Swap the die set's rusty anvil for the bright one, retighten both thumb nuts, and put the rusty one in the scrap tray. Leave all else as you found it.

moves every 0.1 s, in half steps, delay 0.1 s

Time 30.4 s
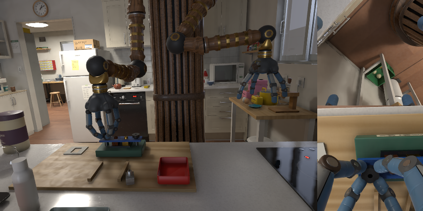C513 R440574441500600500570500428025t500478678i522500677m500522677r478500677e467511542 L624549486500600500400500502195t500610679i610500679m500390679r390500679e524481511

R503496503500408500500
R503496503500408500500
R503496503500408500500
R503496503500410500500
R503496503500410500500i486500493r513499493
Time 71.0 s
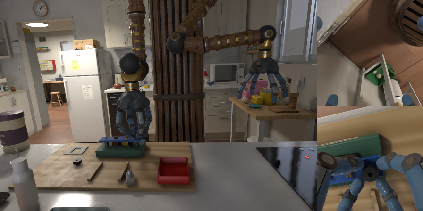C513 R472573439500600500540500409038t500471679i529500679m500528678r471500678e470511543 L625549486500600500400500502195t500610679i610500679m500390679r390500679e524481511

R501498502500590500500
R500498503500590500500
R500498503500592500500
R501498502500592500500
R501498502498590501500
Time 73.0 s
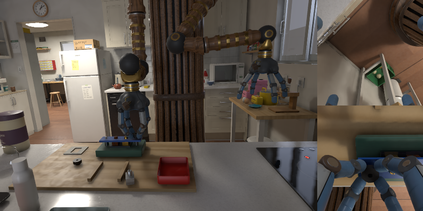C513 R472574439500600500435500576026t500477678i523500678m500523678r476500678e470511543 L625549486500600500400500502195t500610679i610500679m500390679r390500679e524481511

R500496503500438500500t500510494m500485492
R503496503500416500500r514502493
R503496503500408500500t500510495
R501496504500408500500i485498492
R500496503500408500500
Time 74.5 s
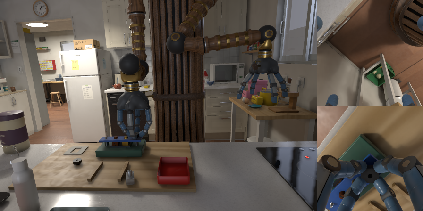C513 R472574439500600500498500400025t500478678i522500678m500522677r477499677e470511543 L625549486500600500400500502195t500610679i610500679m500390679r390500679e524481511

R501496502498408501500i486497493r513502494
R501496502500410500500
R501496502500410500500
R501496502500408500500
R501496502500408500500
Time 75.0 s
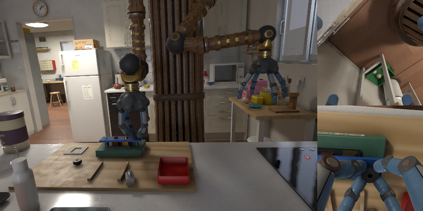C513 R472574439500600500576500435025t500478678i522499678m500522677r477499677e470511543 L625549486500600500400500502195t500610679i610500679m500390679r390500679e524481511

R501496502500408500500
R501496502500408500500
R501496502500408500500
R501496502500410500500
R501496502498410501500
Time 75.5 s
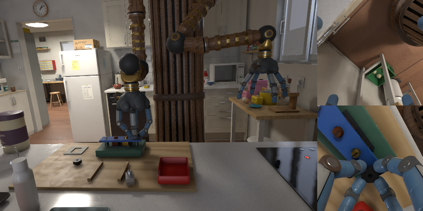C513 R472574439500600501599500517025t500478678i522499678m500522677r478499677e470511543 L625549486500600500400500502195t500610679i610500679m500390679r390500679e524481511

R501496502498408501500
R501496502500408500500t500508496i489498494m501489494r510502495
R501496502500408500500t500503498i496499498m500496498r503501498
R501496502500410500500t500499500i501500500m500501500r499500500
R503496503500436500500t500499500i501500500m500501500r499500500
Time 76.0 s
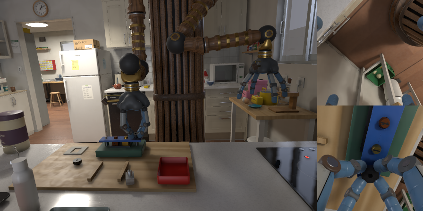C513 R472574439500600500550500587026t500477678i523500678m500523678r477500677e470511543 L625549486500600500400500502195t500610679i610500679m500390679r390500679e524481511

R503498503500474500500t500498500i502500500m500501500r498500500
R500498503t500498500i502500500m500502500r498500500
Rt500497500i502500500m500503500r497500500
Ri503500500r498500500
Rt500497500i503500500m500502500r498500500
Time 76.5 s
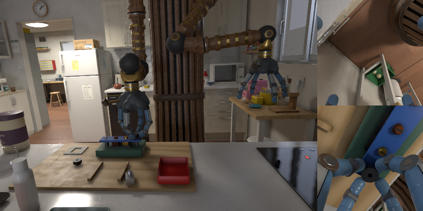C513 R472573439500600500532500595033t500474678i526500678m500526678r474499677e470511543 L625549486500600500400500502195t500610679i610500679m500390679r390500679e524481511

R501500502500512500500m500502500r498500501
R503498503500546500500t500498501m500502501
R503498503500578500500r498501501
R501498502500590500500
R501498502500592500500i501500500
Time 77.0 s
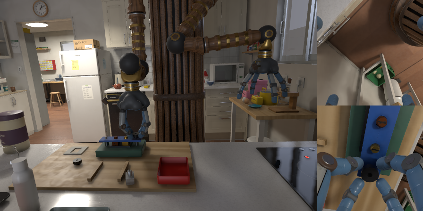C513 R472573439500600500567500574039t500471679i528500678m500529679r472500678e470511543 L625549486500600500400500502195t500610679i610500679m500390679r390500679e524481511

R500498503500592500500
R500498503500590500500
R501498502500590500500
R501498502500592500500
R501498502500592500500
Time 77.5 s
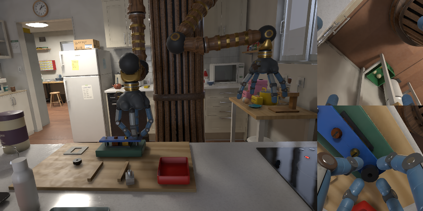C513 R472573439500600500600500495039t500471679i529500678m500529679r471500679e470511543 L625549486500600500400500502195t500610679i610500679m500390679r390500679e524481511

R501498502500592500500
R501498502500590500500
R500498503500590500500
R500500503500592500500
R501500502500592500500
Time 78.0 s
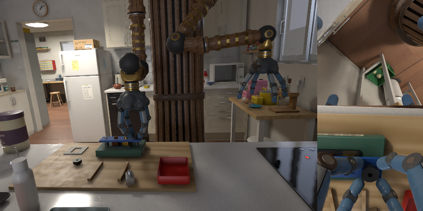C513 R472573439500600500560500420039t500471679i529500678m500529679r471500679e470511543 L625549486500600500400500502195t500610679i610500679m500390679r390500679e524481511

R501498502500590500500
R501498502500590500500
R501498502500592500500
R501498502500592500500
R500498503500592500500
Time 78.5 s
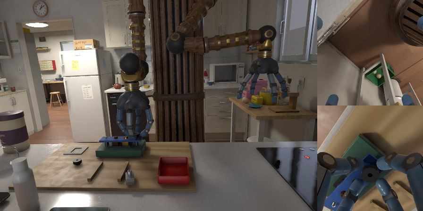C513 R472573439500600500477500403039t500471679i529500678m500529679r471500679e470511543 L625549486500600500400500502195t500610679i610500679m500390679r390500679e524481511

R500498503500590500500
R501498502500590500500
R501498502500592500500
R501498502500592500500
R501500502497590500500
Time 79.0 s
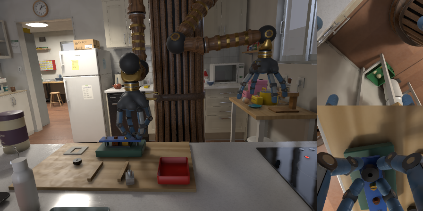C513 R472573439500600501410500456039t500471679i529500678m500529679r471500679e470511543 L625549486500600500400500502195t500610679i610500679m500390679r390500679e524481511

R501500502498590501500
R501498504500592500500
R500498503500592500500t500501500
R500500503500592500500t500506500i496500500m500495500r504500500
R501500502500592500500
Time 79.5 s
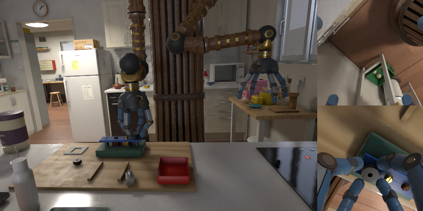C513 R472573439500600500409500541038t500471679i529500678m500529679r471500679e470511543 L625549486500600500400500502195t500610679i610500679m500390679r390500679e524481511

R501500502500576500500t500506500i496500500m500495500r505500500
R501498502498540501500t500501499i496500500m500496500r505500500
Rt500502499i499500500m500498499r501500500
Rt500506497i493500497m500492496r507500497
Rt500511495i488500494m500487493r512500493
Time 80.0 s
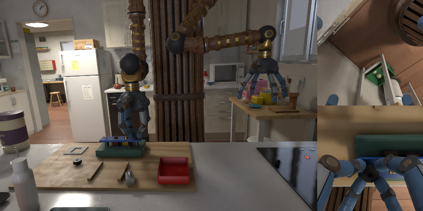C513 R472574439500600500435500576028t500476679i525500679m500524679r476500679e470511543 L625549486500600500400500502195t500610679i610500679m500390679r390500679e524481511

R500498503500486500500t500511494i487500492m500485492r514500492
R500498503500450500500t500508496i491500495m500489494r510500495
R500498503500420500500r509499495
R500496503500408500500t500509496i490500495m500488494r511499494
R501496502500408500500t500511495i487500494m500485493r513500493
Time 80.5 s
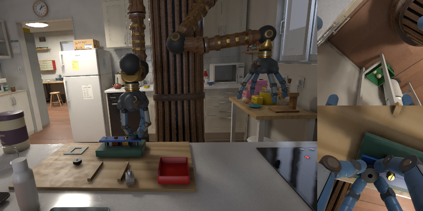C513 R472574439500600500409500542025t500478678i523500677m500523678r478500678e470511543 L625549486500600500400500502195t500610679i610500679m500390679r390500679e524481511

R501496502500408500500t500512494i486500493m500484492r514500492
R501496502500408500500
R501498502500408500500
R501496502500408500500
R501496502500408500500
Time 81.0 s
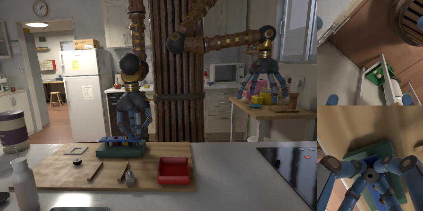C513 R472574439500600500410500457025t500478678i523500677m500522678r478500677e470511543 L625549486500600500400500502195t500610679i610500679m500390679r390500679e524481511

R501496502500408500500
R501496502500410500500
R501496502500410500500
R501496502500408500500
R501496502500408500500
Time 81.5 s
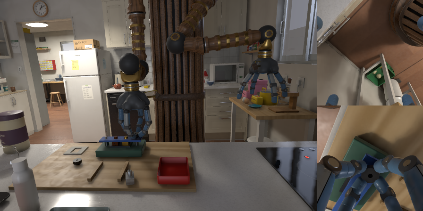C513 R472574439500600500475500403025t500478678i523500677m500522678r478500677e470511543 L625549486500600500400500502195t500610679i610500679m500390679r390500679e524481511

R501496502498408501500
R501496502498408501500
R501496502500408500500
R501496502500408500500
R501496502500410500500
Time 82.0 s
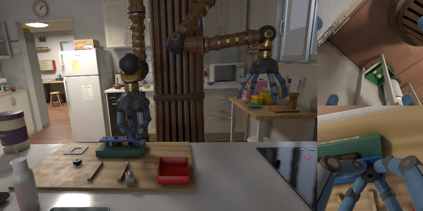C513 R472574439500600500559500420025t500478678i523500677m500522678r478500677e470511543 L625549486500600500400500502195t500610679i610500679m500390679r390500679e524481511

R501496502500410500500
R501496502498408501500
R503496503498408501500m499484491r513499493
R503496503500408500500
R501496502500408500500
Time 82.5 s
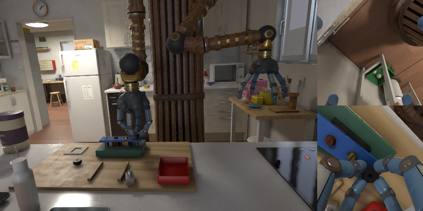C513 R472574439500600500600500494025t500478679i522500677m500522678r478500677e470511543 L625549486500600500400500502195t500610679i610500679m500390679r390500679e524481511

R501496502500408500500
R501496502500410500500
R501496502500410500500
R500494503500408500500
R500492503500408500500
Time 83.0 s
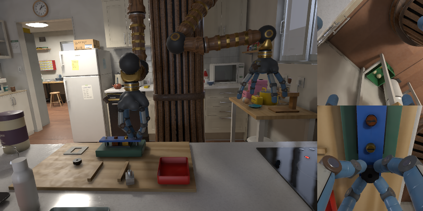C513 R472573439500600501568500573024t500478679i522499677m500522678r478500677e470511542 L625549486500600500400500502195t500610679i610500679m500390679r390500679e524481511

R501492502497426500500
R501496502497464500500
R501498504500492500500
Rt500510495i490500495m499487494r511499495
Rt500508496i492500496m499490495r508499496
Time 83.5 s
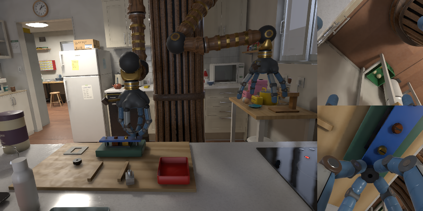C513 R472572439500600500532500595024t500478679i522499677m500522678r478500677e470511543 L625549486500600500400500502195t500610679i610500679m500390679r390500679e524481511

R503494500500504500500
R510484500500508500500
R530478496500520500500
R561484492500540500500
R582494488500554500500t500509495i490500495m499487493r510499495
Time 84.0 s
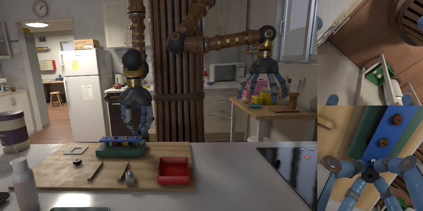C513 R477569438500600500543500590025t500478679i523500677m500523678r477500678e471511542 L625549486500600500400500502195t500610679i610500679m500390679r390500679e524481511

R588502486500558500500t500510494i488500494m499485492r512499493
R582520488500560500500t500512494i487500493m499484492r514499493
R565548492500560500500
R543568496499558498500
R521574501499554498500
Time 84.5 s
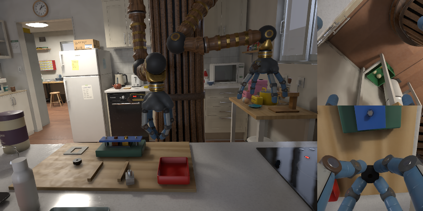C513 R498577434499600501585500553024t500478678i522500677m500522678r478500677e474510536 L625549486500600500400500502195t500610679i610500679m500390679r390500679e524481511

R507564502499540498500
R501542502499518498500
R498522501t500506497i493500497m499491496r507499497
R498510501t500501500i499500500m500499500r501500500
Rt500499500i501500500m500501500r499500500
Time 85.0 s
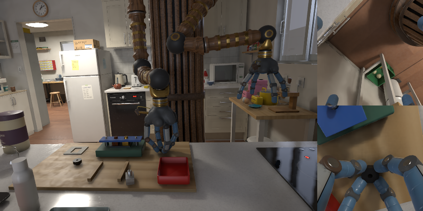C513 R499589434500600501595500532025t500478679i523500678m500523678r477500678e474510535 L625549486500600500400500502195t500610679i610500679m500390679r390500679e524481511

Rt500499500i501500500m500501500r499500500
Rt500498499i502500499m500502499r498500499
Rt500498499i502500499m500502499r498500499
Rt500493500i506500500m500506500r494500500
Rt500494500i505500501
